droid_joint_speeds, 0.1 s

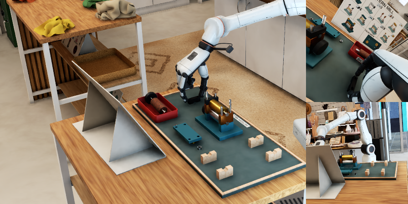R joints 22 4 104 19 54 -72, 616 -109 42, 0 1 -100, 95 31 0, 31, tips 21 30 177, 22 103 178, 9 62 106, -14 57 94, -30 56 85. Torso joints 334. Camera 970 1722 994, -9 -88 -46, -99 14 -8

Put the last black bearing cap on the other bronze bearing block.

[0.00, 0.00, 0.02, 0.01, -0.02, -0.01, 0.80, 0.001, -0.009, 0.001, 0.001, -0.018, 0.000, 0.000, 0.000, 0.000, 0.000, 0.000, 0.000, 0.000, 0.000, 0.000, 0.000]
